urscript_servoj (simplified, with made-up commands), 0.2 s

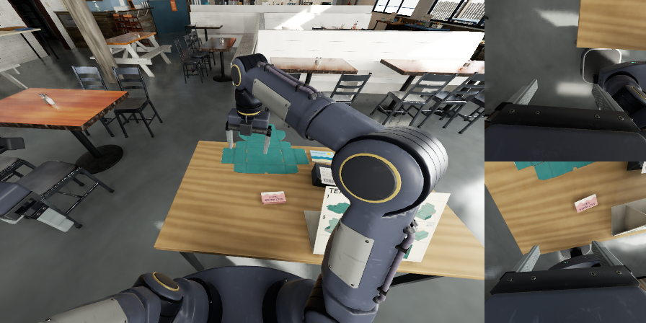R joints -45 33 -15 64 -9 96 44, 455 -17 396, -1 0 -100, -22 -97 1, 104. L joints 60 -25 13 95 -8 92 -56, 199 435 407, 2 3 -100, -12 -99 -4, 110. Torso joints 508. Base. Head 0 46. Camera 52 1 743, 70 0 -72, 0 -100 0
right: servoj([-0.7794, 0.5686, -0.2565, 1.1091, -0.1617, 1.6695, 0.7739])
right: rq_move(13)
left: servoj([1.0472, -0.4315, 0.2254, 1.6620, -0.1443, 1.5981, -0.9797])
left: rq_move(0)
set_torso([0.508])
set_base([0.000, 0.000, 0.0000])
set_head([0.0017, 0.8012])

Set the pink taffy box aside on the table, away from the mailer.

right: servoj([-0.7572, 0.5409, -0.3083, 1.2733, -0.1576, 1.5129, 0.9164])
right: rq_move(51)
left: servoj([1.0193, -0.4235, 0.3483, 1.7460, -0.1300, 1.5006, -0.9245])
left: rq_move(93)
set_base([0.000, 0.000, 0.0003])
set_head([0.0032, 0.8006])
